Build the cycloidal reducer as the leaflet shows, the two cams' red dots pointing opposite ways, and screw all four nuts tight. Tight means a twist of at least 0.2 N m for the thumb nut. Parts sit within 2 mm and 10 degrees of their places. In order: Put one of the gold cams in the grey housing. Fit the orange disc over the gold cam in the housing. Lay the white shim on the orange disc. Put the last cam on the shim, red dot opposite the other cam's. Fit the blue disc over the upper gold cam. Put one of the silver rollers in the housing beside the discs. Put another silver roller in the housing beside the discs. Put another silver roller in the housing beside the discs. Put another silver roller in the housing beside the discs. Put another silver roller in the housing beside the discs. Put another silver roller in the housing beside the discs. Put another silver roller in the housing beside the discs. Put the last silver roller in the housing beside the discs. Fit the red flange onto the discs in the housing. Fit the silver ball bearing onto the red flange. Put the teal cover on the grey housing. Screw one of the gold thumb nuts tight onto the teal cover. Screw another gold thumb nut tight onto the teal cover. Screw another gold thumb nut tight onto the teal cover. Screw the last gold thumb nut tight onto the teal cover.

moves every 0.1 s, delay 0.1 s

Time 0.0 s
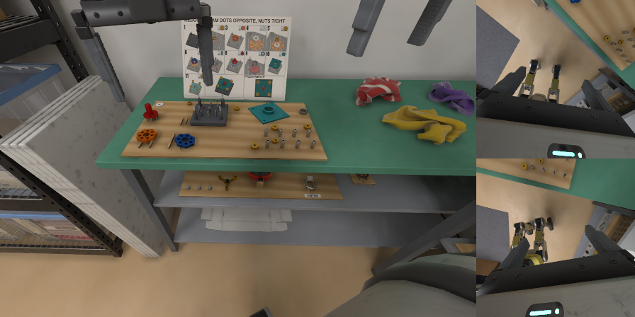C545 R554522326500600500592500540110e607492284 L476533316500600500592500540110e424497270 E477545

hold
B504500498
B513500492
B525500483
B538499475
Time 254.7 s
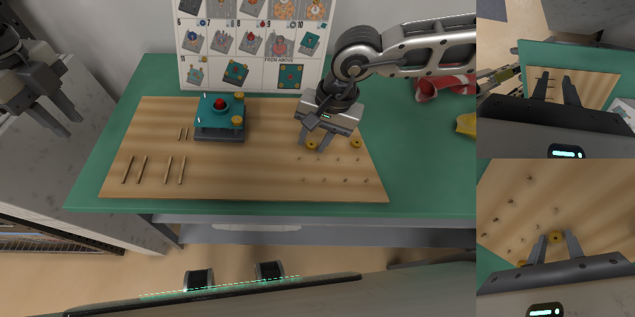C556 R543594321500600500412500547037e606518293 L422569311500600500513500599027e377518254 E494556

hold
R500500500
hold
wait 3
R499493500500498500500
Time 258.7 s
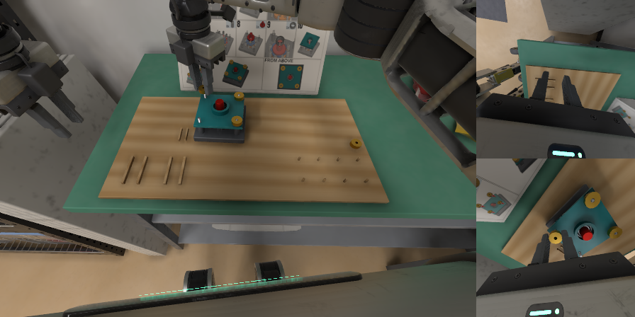C556 R478577350500600500582500443024e539521312 L422569311500600500513500599027e377518254 E494556

R500506500
R500504500
R500503500
R500504500
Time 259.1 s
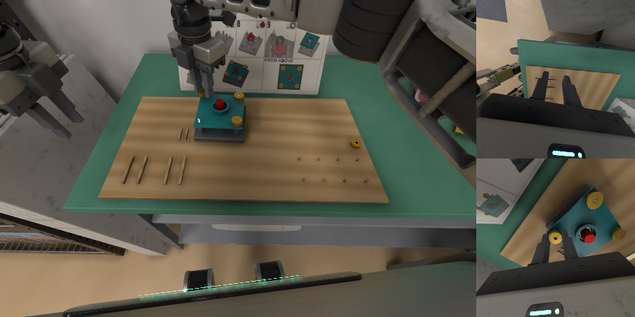C556 R478580350500600500582500442024e539522312 L422569311500600500513500599027e377518254 E494556

hold
hold
hold
R499500500500522500500
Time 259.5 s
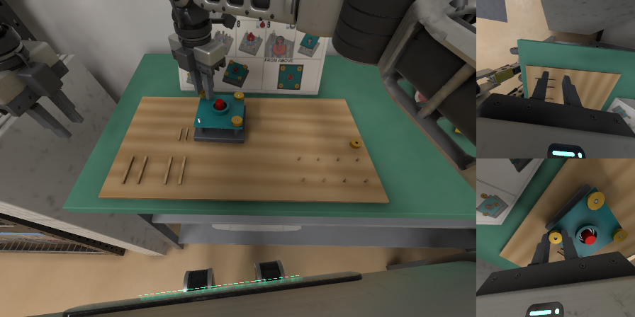C556 R478580350500600500582500442024e539523312 L422569311500600500513500599027e377518254 E494556

R499500500500544500500
R499500500500554500500
R499500500500554500500e500496499
R499500500500554500500
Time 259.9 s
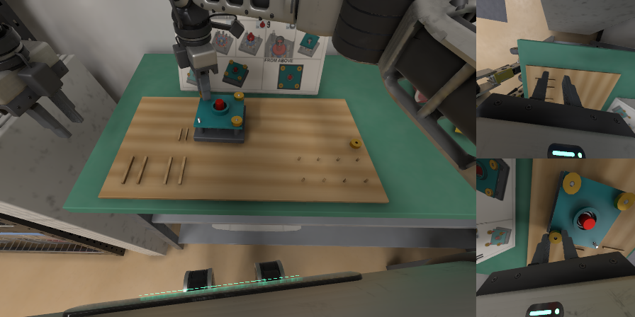C556 R478581350500600500533500406024e539522312 L422569311500600500513500599027e377518254 E494556

R499500500500555500500
R500500500500555500500
R500500500500554500500
R500500500500554500500
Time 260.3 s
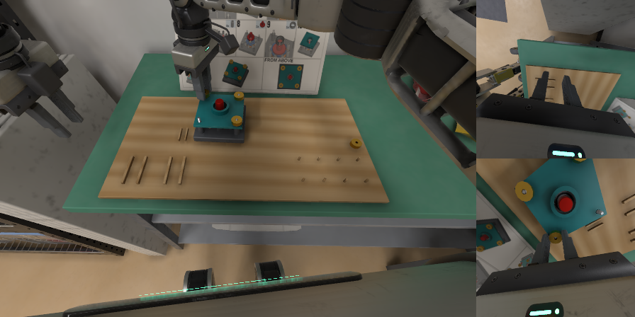C556 R478580350500600500456500410024e539521312 L422569311500600500513500599027e377518254 E494556

R500500500500555500500
R500500500500555500500
R500500500500554500500
R500500500500554500500
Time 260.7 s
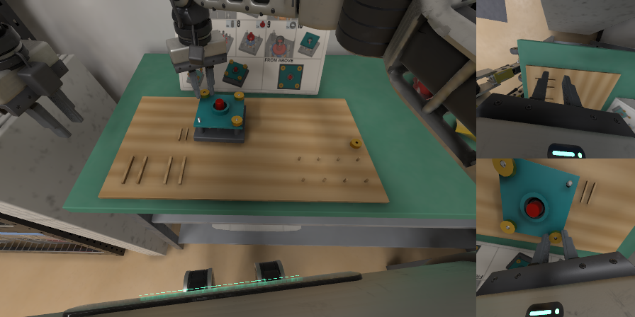C556 R478580351500600500405500469024e539520312 L422569311500600500513500599027e377518254 E494556

R500500500500554500500e497495500
R500500500500555500500
R500500500500555500500
R500500500500554500500
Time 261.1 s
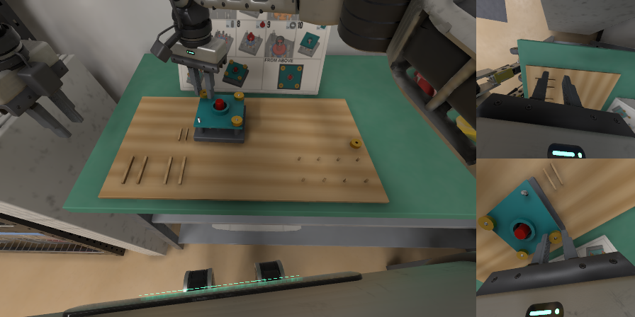C556 R479581351500600500412500547024e539518311 L422569311500600500513500599027e377518254 E494556

R500500500500554500500
R500500500500555500500
R500500500500555500500
R500500500500554500500
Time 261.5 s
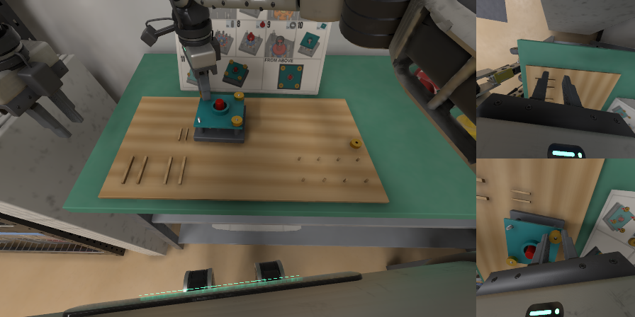C556 R479581350500600500472500596024e538517311 L422569311500600500513500599027e377518254 E494556

R500500500500551500500
R500500500500532500500
R500500500500512500500
hold
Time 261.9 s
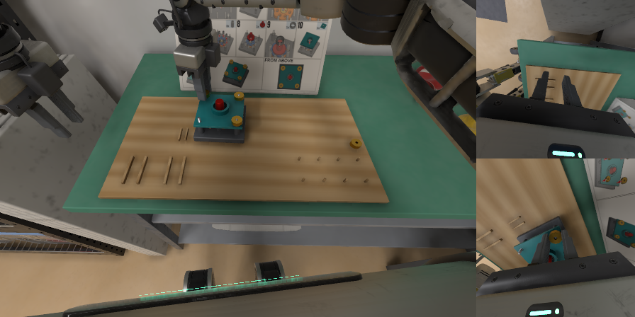C556 R479581350500600500529500596024e538516311 L422569311500600500513500599027e377518254 E494556

hold
hold
R500500500500500500514
R500500500500500500507
hold
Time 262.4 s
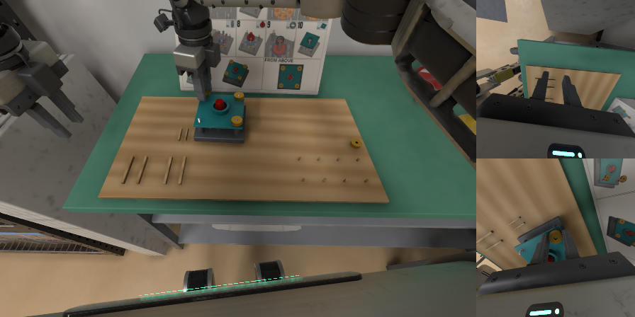C556 R479581350500600500530500595038e538516311 L422569311500600500513500599027e377518254 E494556

hold
R500500500500488500500
R500500500500465500500
R500500500500449500500
